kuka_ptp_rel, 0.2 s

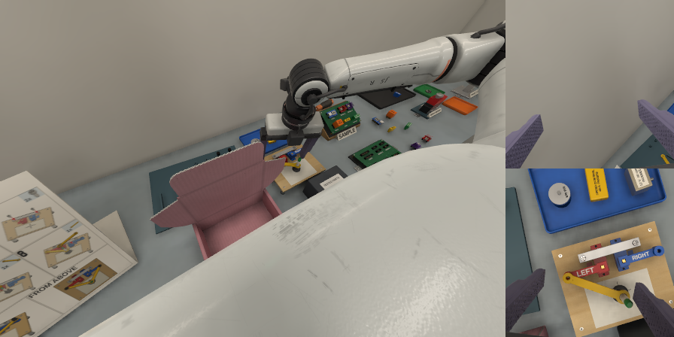R joints 107 68 -114 130 -101 79 88, 385 -295 98, 17 -8 -98, -43 -90 0, 119. L joints 35 73 28 121 -72 78 -1, 406 295 514, 77 -58 -28, -63 -77 -13, 128. Torso joints 390. Base. Head -30 54. Camera 132 -37 509, 50 -30 -81, -51 -86 0

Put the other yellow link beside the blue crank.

R: PTP_REL {A1 1.28, A2 -5.00, A3 3.22, A4 -2.42, A5 4.05, A6 0.11, A7 -9.02}
R: GRIP(123.1)
L: PTP_REL {A1 0.04, A2 0.05, A3 0.02, A4 0.04, A5 0.03, A6 -0.01, A7 0.06}
